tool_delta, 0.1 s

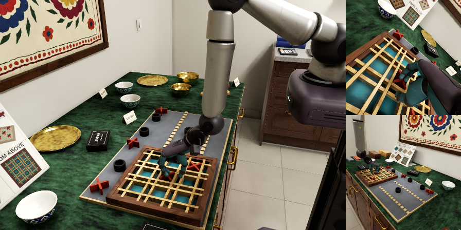R -3 581 701, -1 100 0, -96 -1 28, 32, tips 15 22 124, 23 69 125, 6 69 124, -10 40 66, -22 39 59. Base. Camera 643, 0 46 89, 100 1 0

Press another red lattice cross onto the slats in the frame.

R499499487501500500504t500500500i499504501m500504503r500500499l500500500 B500500500
